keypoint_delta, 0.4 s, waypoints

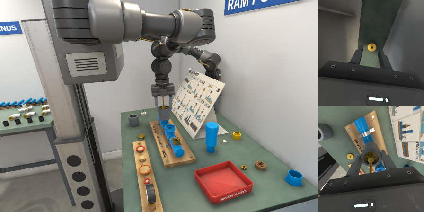R 3 351 826, 0 100 0, 100 0 4, 57. L 306 452 1039, 0 100 0, 98 0 21, 44. Base. Camera 491, -2 38 92, 100 6 0

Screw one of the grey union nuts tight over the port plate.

R499500499532500560469500442 L500500500 B500500500
